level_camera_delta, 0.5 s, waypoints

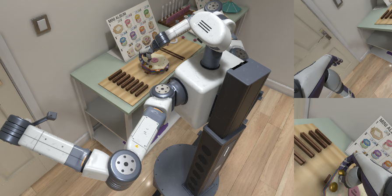R -1 859 1135, 0 100 0, -86 0 51, 12, tips 12 33 123, 24 59 125, 6 61 125, -10 40 63, -21 39 56. L -410 702 448, 0 100 0, 58 0 -81, 96, tips 15 12 123, 21 -106 124, 4 -106 125, -13 -107 122, -28 -104 102. Base. Camera 925, 1 72 69, 100 -1 0

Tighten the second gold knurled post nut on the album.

R500500501500542500488t498500500i501500500m500500500r500500499l501500499 L500500500 B500500500
